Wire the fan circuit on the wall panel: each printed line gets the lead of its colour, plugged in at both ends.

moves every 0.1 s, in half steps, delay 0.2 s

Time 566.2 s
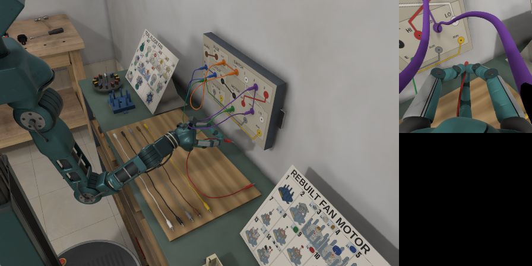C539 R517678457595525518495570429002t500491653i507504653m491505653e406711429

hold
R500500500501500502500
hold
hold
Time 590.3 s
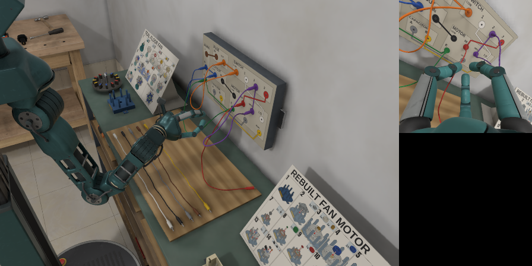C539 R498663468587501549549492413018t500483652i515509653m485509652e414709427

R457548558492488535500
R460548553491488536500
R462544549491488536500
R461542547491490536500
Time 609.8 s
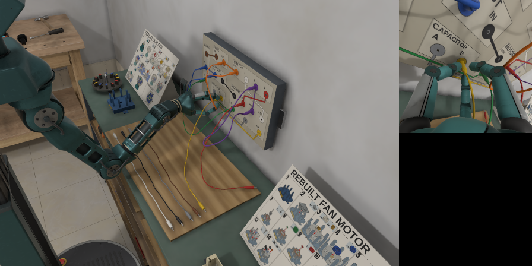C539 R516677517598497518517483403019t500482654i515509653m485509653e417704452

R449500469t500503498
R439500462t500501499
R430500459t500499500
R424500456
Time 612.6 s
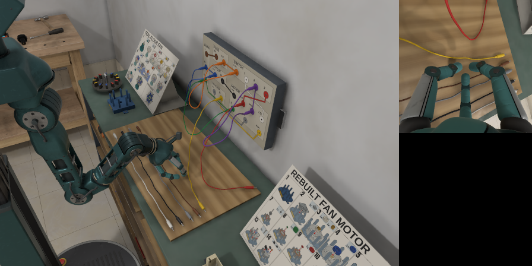C539 R483714450558581491480503402017t500483653i515509653m485508653e397712429

R535500451508518532500
R537498450508518532500
R541494449509520534500
R544490446509520534500
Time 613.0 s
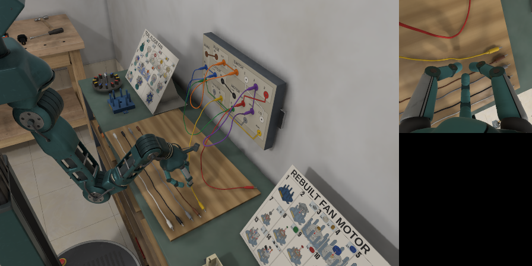C539 R489715439535593491467504406017t500483653i515509653m485508653e414709428

R547488449507518531500
R549488455506514526500
R542496466506512521500
R530510480505510516500
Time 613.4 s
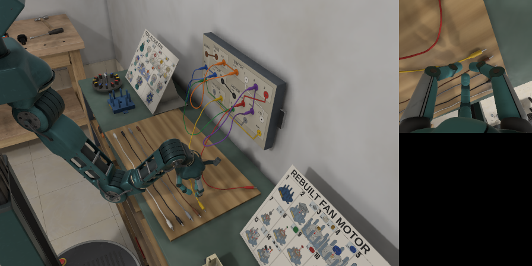C539 R498713429511599495454500411017t500483653i515509653m485508653e432701423

R517516492502506509500
R506510498500502503500
hold
hold
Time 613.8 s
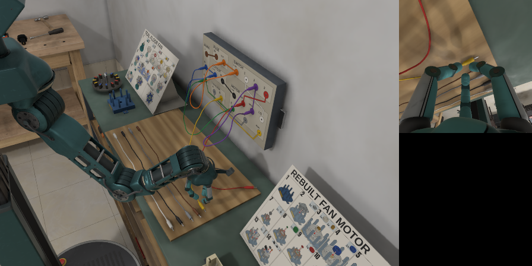C539 R503715425501600498449498414017t500483653i515509653m485508653e440695419

Rt500501500i510506500m501499500
Ri509505499
Ri510506499
Ri512507500
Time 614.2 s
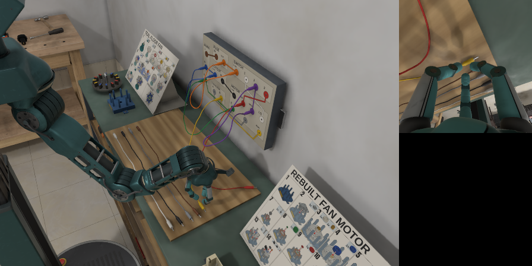C539 R503715424501600498449498414020t500484653i519511653m486508653e440695419

Ri512507501
hold
Ri505503500
hold
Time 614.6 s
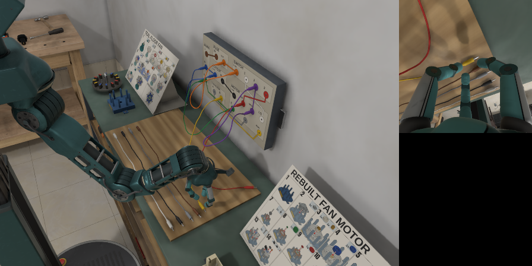C539 R503715425501600498449498414029t500484653i532518653m486508653e440695419

hold
R498510501
R496520501
R494526502
R494524502
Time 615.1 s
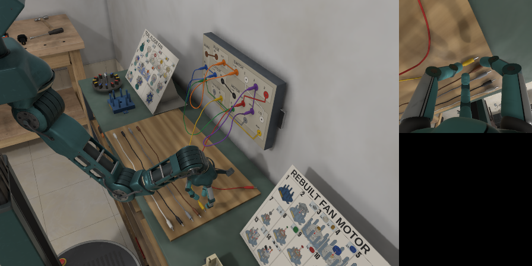C539 R503715425501600498449498414032t500484653i535520652m486508653e440695419

R497524503
R500520500
R500518500
R500514500
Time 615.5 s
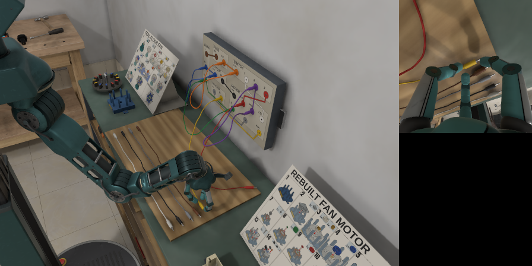C539 R502721425501600498449498414032t500484653i535520652m486508653e437698420

hold
hold
Ri499499500m499500499
Rt500499500
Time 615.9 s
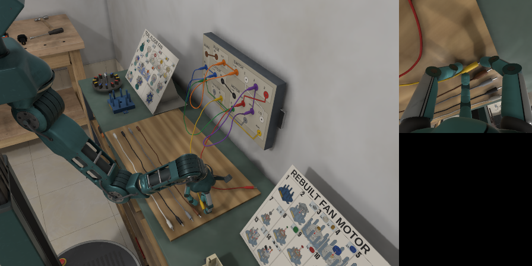C539 R502723425501600498449498414032t500484653i536521652m487508653e436698420

Rm499501499
Ri498499500m499500500
Rt500498501m500500501
R500502500501500502500
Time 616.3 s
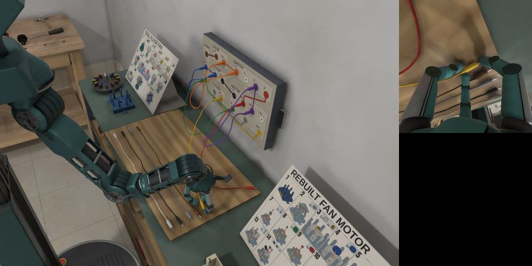C539 R502723425501600498449498414032t500484652i535520652m486508652e436698420

hold
Ri499499501
hold
R500502500503500500500i500500501
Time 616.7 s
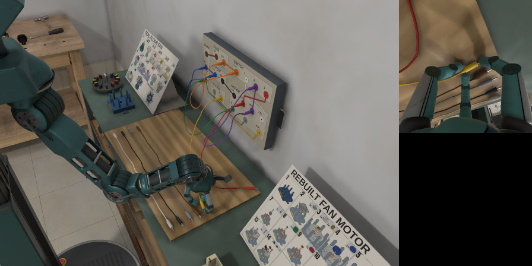C539 R502723425501600498449499414032t500484653i535520652m486508653e436698420

R499502498505500503500t500500501i501500500
R499502498507500505500t500501500
Ri502501499
R500502500t500501499i503502499
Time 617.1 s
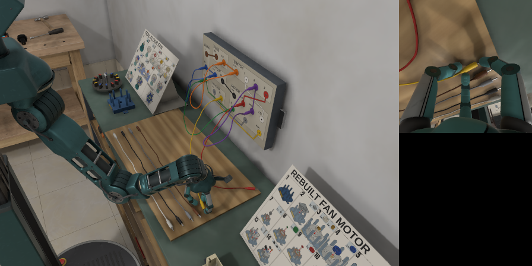C539 R502723425501600500449500414032t500483653i534520653m486508653e436698420

hold
hold
Ri500500501
Ri499499501
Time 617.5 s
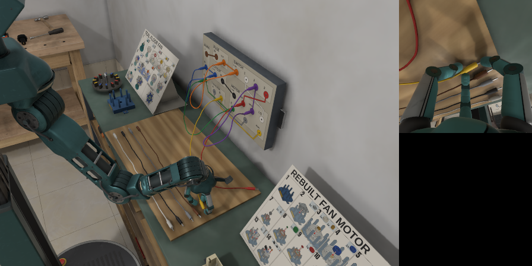C539 R502723425499600501449501414033t500484653i537521652m486508653e437698419

Ri498499501
Ri496498501
Ri495497501
Ri493496500
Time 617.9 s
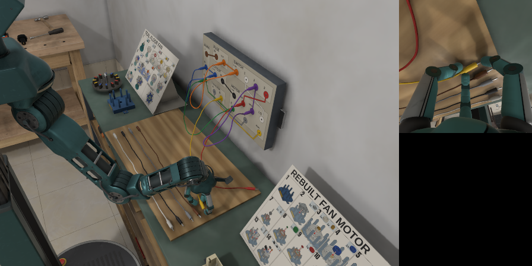C539 R502723425499600501449501414033t500484652i537521652m486508653e437698419

Ri493496499
Ri494497498
Ri498499498
Ri503502498
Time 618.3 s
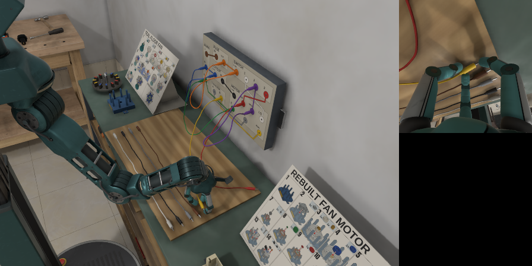C539 R502723425499600501449501414030t500484652i532519653m486508653e437698419

Ri509505499
Ri508505501
Ri503502502
Ri499500501
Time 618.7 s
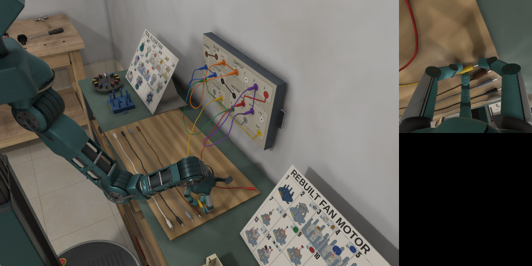C539 R502723425499600501449501414030t500484652i533519651m486508653e437698419

Ri497498501
Ri495497501
Ri495497501
Ri494497500
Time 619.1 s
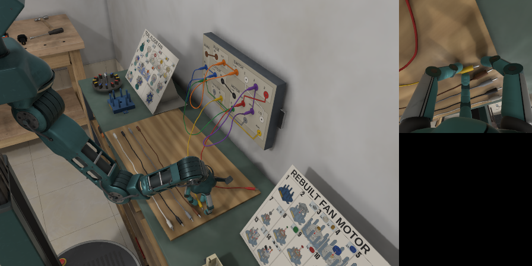C539 R502723425499600501449501414033t500484652i537521652m486508653e437698419

hold
Ri497498499
Ri500500499
Ri503502498
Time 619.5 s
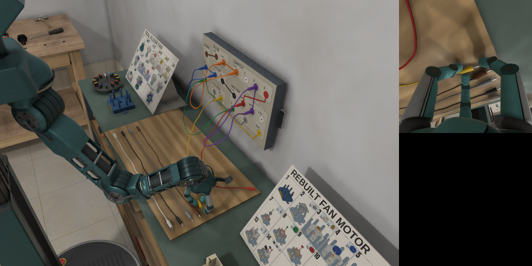C539 R502723425499600501449501414030t500484652i532519653m486508653e437698419

Ri507504498
Ri505503500
Ri502501501
Ri499499502
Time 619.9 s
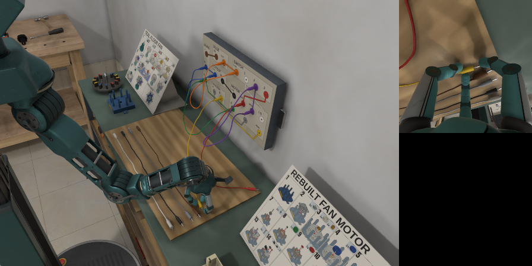C539 R502723425499600501449501414031t500484652i534520651m486508653e437698419

Rt500502500i498499501m502499500
Rt500507500i497499501m507496500
Rt500507500i496498500
Rt500506500i496497500m507496499
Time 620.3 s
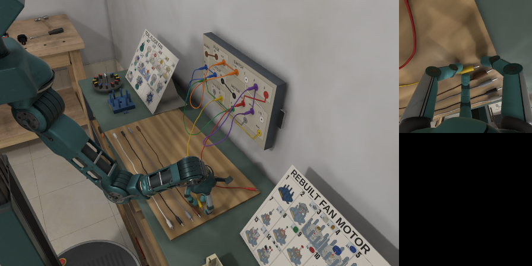C539 R502723425499600501449501414032t500485652i537521652m486508653e437698419

Rt500509498i498499500m510494497
Rt500512497i501500500m513493495
Rt500514495i502501500m515491493
Rt500516492
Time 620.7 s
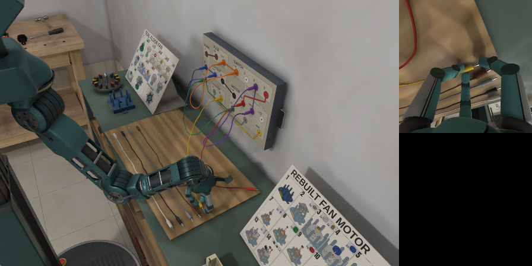C539 R502723425499600501449501414025t500489654i533519653m489506655e437697419

Rt500516489
Rt500515489
hold
hold
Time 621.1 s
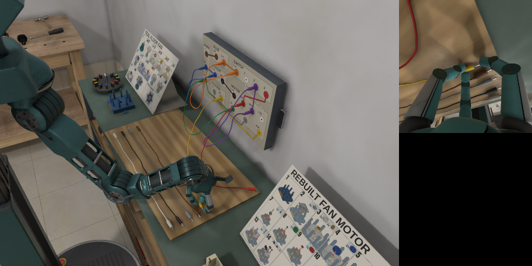C539 R502722425499600502449501414024t500492654i535520653m489506656e437697419

hold
hold
hold
hold
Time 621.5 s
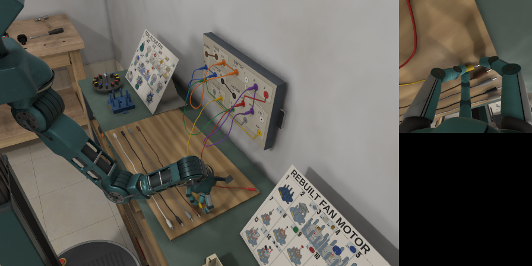C539 R502722425499600501449501414024t500493651i535520653m489506656e437697419

hold
hold
hold
hold
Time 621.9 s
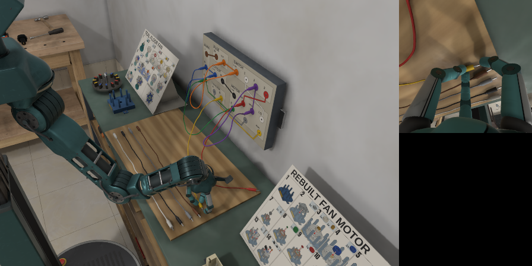C539 R502722425499600501449501414024t500493651i535520653m489506656e437697419

hold
hold
hold
Rt500504499m507496495
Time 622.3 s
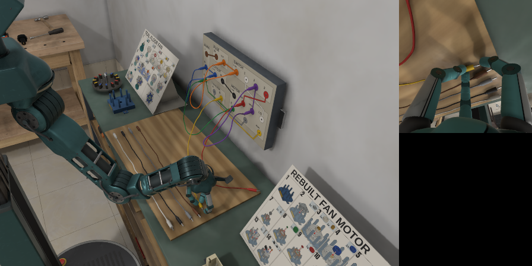C539 R502722425499600501449501414024t500493651i535520653m489506656e437697419

Rt500507498
Rt500509497
Rt500511496
Rt500511495
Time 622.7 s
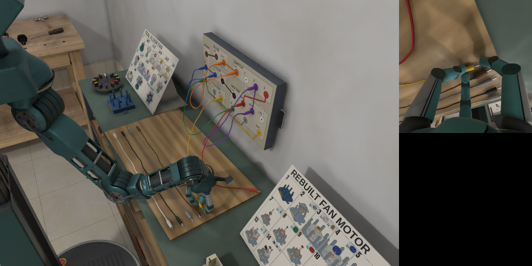C539 R502722425499600501449501414024t500493652i535520653m488507655e437697419

Rt500511494m508496495
hold
hold
hold
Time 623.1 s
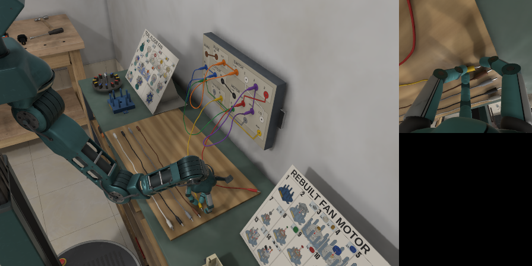C539 R502722425499600502449501414023t500495652i535520653m487508655e437697419

hold
R497502497
hold
R499502498
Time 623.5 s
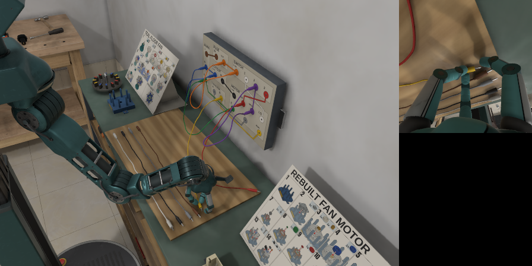C539 R502722425499600502449501414023t500496651i535520653m486508654e437697419

hold
hold
Rt500488500m499501497
Rt500489498m496503498
Rt500489498m494503498
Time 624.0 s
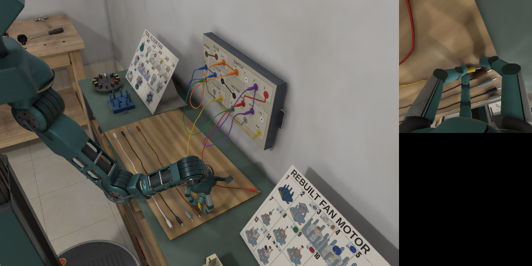C539 R502722425499600501449501414024t500496651i535520653m486508654e437697419

Rt500492500m498501499
Rt500498502m502499500
Rt500500503m504498501
Rt500502502
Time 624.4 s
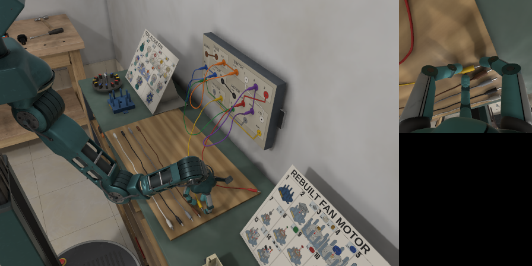C539 R502723425499600501449501414035t500483650i535520653m483510652e437697419

hold
hold
hold
hold
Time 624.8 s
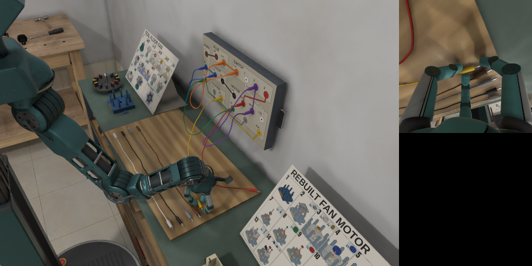C539 R502723425499600501449501414032t500484652i535520653m486508653e437697419

hold
R500490500
R500480500
R500474500
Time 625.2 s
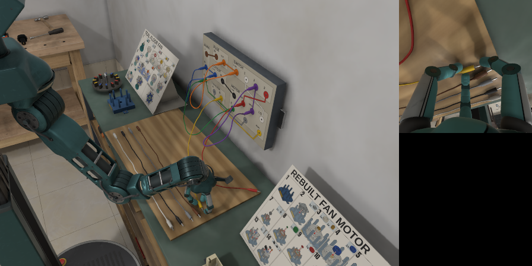C539 R502723425499600501449501414031t500484652i535520653m486508653e437697419

R500478500
R500486500
hold
hold
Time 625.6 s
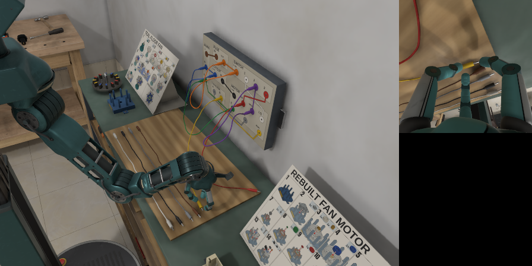C539 R502718425499600501449501414031t500484652i535520653m486508653e439696419

hold
R497502503500506500500
R494506505499510498500
R491508508496514498500
R492508509496516498500
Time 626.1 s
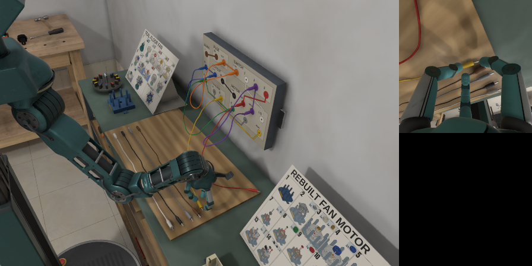C539 R502718425499600501448501415031t500484652i535520653m486508653e438696419

R493508508496516498500
R495508507499512498500
R497512503499506498500
R498518501
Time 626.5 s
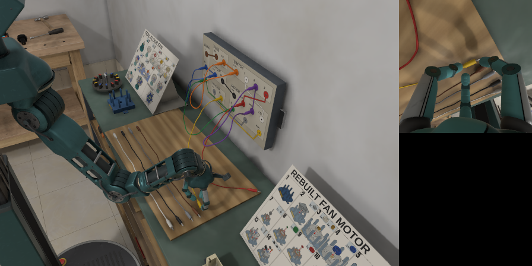C539 R500720427500600499439499421031t500484652i535520653m486508653e435699421

R500518500
R500514500
Ri501500500
R498508501
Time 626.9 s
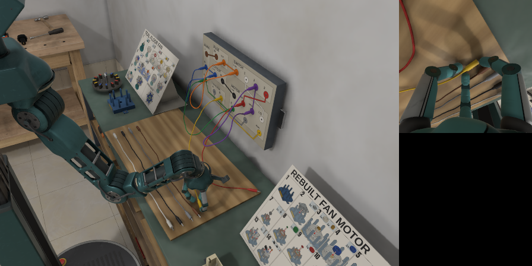C539 R500722427501600498437499423032t500484652i535520653m486508653e433700422

hold
Ri498499500
hold
Ri497498499
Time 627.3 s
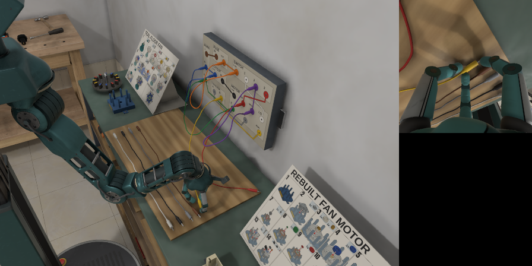C539 R500723427501600498437499422032t500484652i536521653m486508652e432700422

hold
Ri496498500m498501501
Ri498499500
Ri500500501
